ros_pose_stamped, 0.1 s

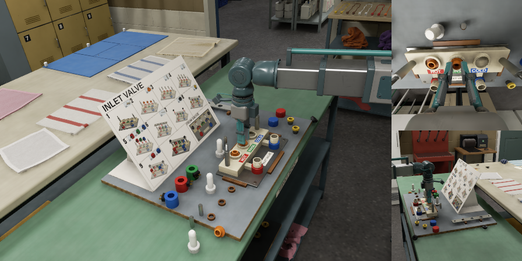R 679 115 83, 0 0 -100, -1 -100 0, 18. Camera 288 939 709, 48 -69 -54, -85 -52 -9
pose: {position: {x: 0.6786, y: 0.1149, z: 0.0829}, orientation: {x: -1.000, y: 0.004, z: 0.000, w: 0.001}}
gripper: {position: 0.0179}

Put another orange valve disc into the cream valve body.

pose: {position: {x: 0.6786, y: 0.1149, z: 0.0798}, orientation: {x: -1.000, y: 0.004, z: 0.000, w: 0.001}}
gripper: {position: 0.0103}
